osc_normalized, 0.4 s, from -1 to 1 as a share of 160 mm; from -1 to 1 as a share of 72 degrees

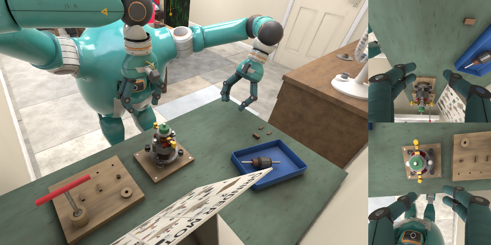R 419 -87 194, 1 1 -100, 8 -100 -1, 48, tips 0 -33 146, 12 32 147, -12 32 147. L 467 223 132, 5 -42 -91, 99 12 0, 49, tips 0 34 146, 12 -33 147, -12 -33 147. Base. Camera 854 -263 526, -62 45 -65, 54 84 7

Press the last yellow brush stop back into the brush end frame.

[-0.161, -0.242, 0.180, 0.000, 0.000, 0.000, 0.20, 0.000, 0.000, 0.000, 0.000, 0.000, 0.000, 0.000, 0.000, 0.000, 0.000, 0.000, 0.000, 0.000, 0.000, 0.000, 0.21, 0.000, 0.000, 0.000, 0.000, 0.000, 0.000, 0.000, 0.000, 0.000, 0.000, 0.000, 0.000]
